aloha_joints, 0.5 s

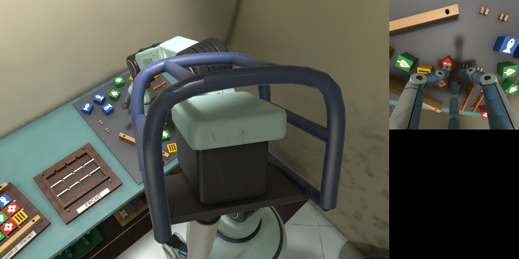R joints 2 27 105 1 40 11, 477 -17 79, 1 1 -100, 97 -25 0, 23, tips 0 -19 146, 17 10 146, -17 10 147. Torso joints 285. Base. Camera -106 386 1132, 32 -41 -85, -64 -76 12
[0.040, 0.479, 1.828, 0.025, 0.701, 0.198, 0.16, 0.000, -0.019, 0.146, 0.017, 0.010, 0.146, -0.017, 0.010, 0.147, 0.285, 0.000, 0.000, 0.000]

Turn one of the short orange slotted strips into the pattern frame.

[0.237, 0.607, 1.628, 0.036, 0.777, -0.269, 0.16, 0.000, -0.019, 0.146, 0.018, 0.010, 0.146, -0.017, 0.010, 0.147, 0.285, 0.000, 0.000, 0.000]
